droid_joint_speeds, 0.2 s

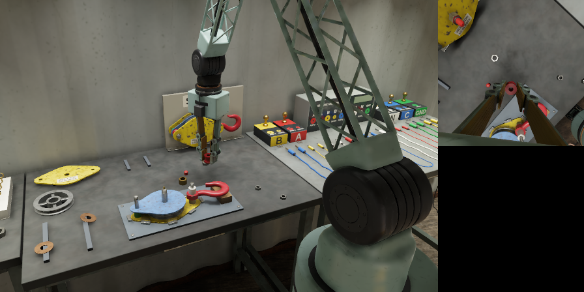R joints 86 35 116 0 28 63, 73 -677 97, 0 -1 -100, -52 85 0, 31. Torso joints 147. Camera 520 376 694, -38 -82 -44, -91 42 1

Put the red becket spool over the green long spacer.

[-0.25, -0.20, 0.09, 0.06, 0.11, -0.18, 0.90, 0.000]
